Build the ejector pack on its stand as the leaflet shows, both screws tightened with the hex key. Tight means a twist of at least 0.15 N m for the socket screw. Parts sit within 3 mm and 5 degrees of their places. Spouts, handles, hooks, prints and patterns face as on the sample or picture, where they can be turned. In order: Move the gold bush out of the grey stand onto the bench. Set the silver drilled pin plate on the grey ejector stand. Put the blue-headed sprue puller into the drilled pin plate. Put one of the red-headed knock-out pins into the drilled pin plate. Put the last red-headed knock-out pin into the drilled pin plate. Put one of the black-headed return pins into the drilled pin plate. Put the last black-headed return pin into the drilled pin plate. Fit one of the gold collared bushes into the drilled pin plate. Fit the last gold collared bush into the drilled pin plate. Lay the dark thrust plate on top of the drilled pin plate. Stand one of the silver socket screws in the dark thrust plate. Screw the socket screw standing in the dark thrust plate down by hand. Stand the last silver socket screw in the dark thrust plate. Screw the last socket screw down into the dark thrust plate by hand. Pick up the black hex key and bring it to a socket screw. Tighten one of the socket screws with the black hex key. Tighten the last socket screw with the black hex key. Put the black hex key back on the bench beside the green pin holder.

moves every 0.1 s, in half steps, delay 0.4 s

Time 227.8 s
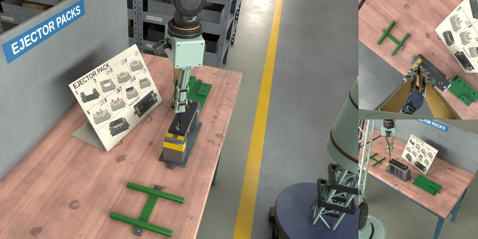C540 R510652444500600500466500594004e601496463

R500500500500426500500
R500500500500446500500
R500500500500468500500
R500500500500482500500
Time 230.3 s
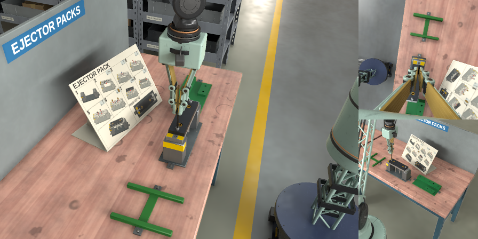C540 R509655446500600500404500527004e599497464

R498500502502536500500
R498500502500538500500
R498498502500538500500
R498500502500538500500
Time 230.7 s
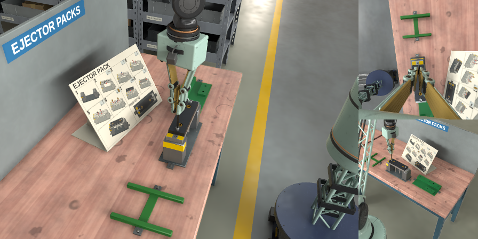C540 R509655446500600500414500552004e599497464

R498500502500536500500
R500500502500536502500
R500500502500538502500
R498500502500538500500
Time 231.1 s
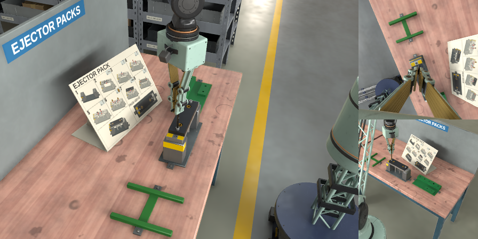C540 R508655447500600500431500573004e599497464

R498500502500538498500
R498500502500538498500
R498500504500538500500
R500500504500538500500
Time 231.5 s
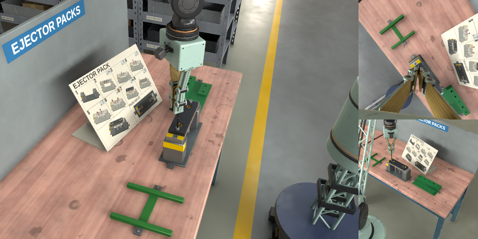C540 R508655447499600500453500588004e599497464

R498500504500538498500
R498500502500526498500
hold
hold
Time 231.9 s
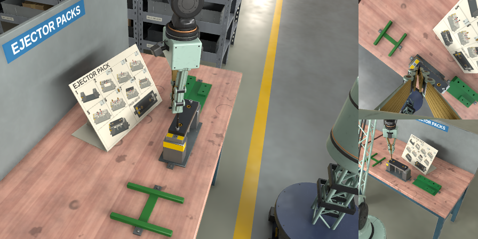C540 R508655447499600500477500597004e599497465

R498500502500514498500
R498500502500524498500
R500500502500530498500
R500500504500530500500
